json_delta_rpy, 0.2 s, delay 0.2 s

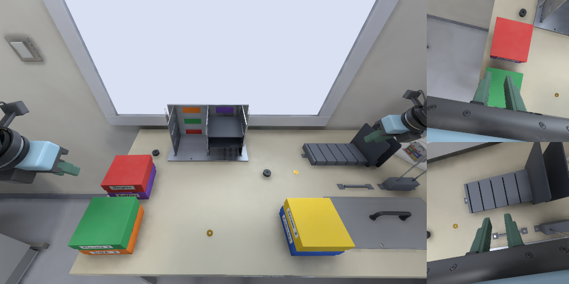R 576 -546 199, 42 0 -91, 0 -100 0, 24. L 394 344 268, 38 0 -93, -2 -100 0, 24. Base. Head 0 44. Camera 153 0 593, 72 0 -69, 0 -100 0

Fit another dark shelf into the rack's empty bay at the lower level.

{"base": {"forward": 12.1, "left": -27.8, "turn_left": 0.1}}
